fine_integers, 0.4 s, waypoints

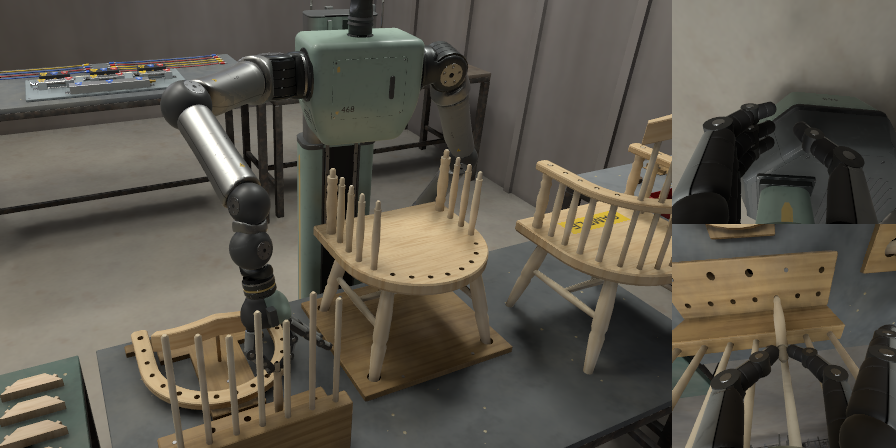R 665 -375 800, 24 12 -96, -14 99 9, 7, tips 0 -14 145, 23 99 132, 0 10 147, -23 99 132. L -140 295 322, 0 -2 -100, 100 1 0, 20, tips 0 20 145, 23 -18 146, 0 -18 146, -23 -18 146. Base. Camera 1491 -552 1566, -83 29 -48, 32 95 3
66547,-37462,80010,-1892,28848,1518,676,0,-1416,14524,2303,9926,13216,0,1030,14701,-2303,9931,13213,-14040,29500,32222,21946,22242,-218,1993,0,1990,14477,2303,-1773,14628,0,-1773,14628,-2303,-1773,14628,0,0,0

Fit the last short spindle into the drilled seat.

66083,-37612,87973,-1880,28855,1515,0,0,-515,14177,2303,8980,13959,0,-195,14070,-2303,8995,13950,-14045,29506,32212,21941,22237,-220,2032,0,1981,14484,2303,-1859,14672,0,-1858,14672,-2303,-1858,14672,2,-8,2
